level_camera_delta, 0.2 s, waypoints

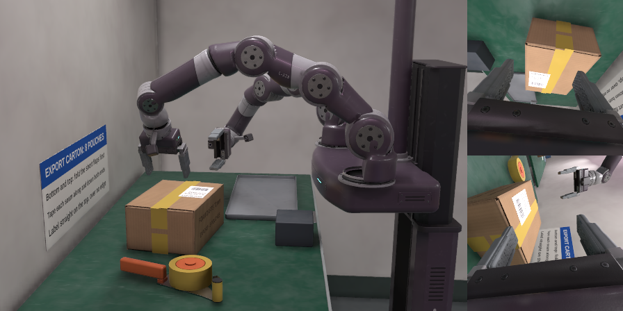R -64 438 1880, -26 10 -96, -3 -99 -10, 94. L -173 397 1500, 11 91 40, -96 0 27, 94. Base. Camera 658, 0 23 97, 100 0 0

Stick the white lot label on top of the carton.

R500500499500500500500 L501500499 B500500500
